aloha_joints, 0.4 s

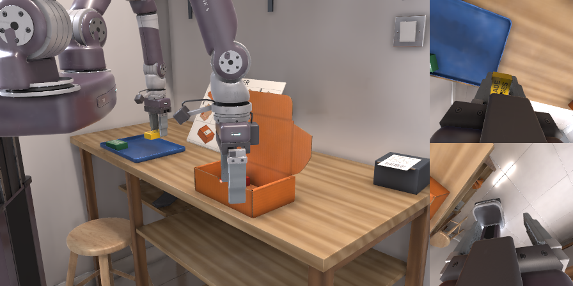R joints 9 22 44 97 0 18 -9, 388 -240 163, -1 0 -100, -1 -100 0, 94. L joints 59 37 38 96 -2 9 -18, 229 476 101, 0 0 -100, 64 -77 0, 39. Torso joints 849. Base. Camera 292 -905 428, 10 96 -26, 99 -11 -3
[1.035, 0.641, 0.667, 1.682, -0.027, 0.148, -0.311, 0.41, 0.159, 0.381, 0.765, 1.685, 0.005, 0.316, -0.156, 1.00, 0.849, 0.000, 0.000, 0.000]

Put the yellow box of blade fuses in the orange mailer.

[0.675, 0.575, 0.699, 1.852, -0.021, 0.019, 0.003, 0.31, 0.159, 0.379, 0.766, 1.687, 0.007, 0.315, -0.159, 1.00, 0.849, 0.000, 0.000, 0.000]
